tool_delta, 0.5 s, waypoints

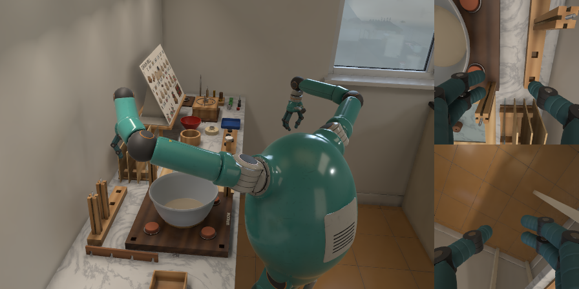R 420 844 1877, 0 100 1, -88 0 -47, 34, tips 0 -26 145, 12 25 146, -12 25 146. L -308 733 1316, 2 100 0, -99 2 10, 52, tips 0 35 145, 12 -34 146, -12 -33 147. Base. Camera 1847, 2 46 89, 100 -3 0

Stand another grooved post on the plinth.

R500500500500500500500 L688579513499500496501t500500501i500500500m500500500
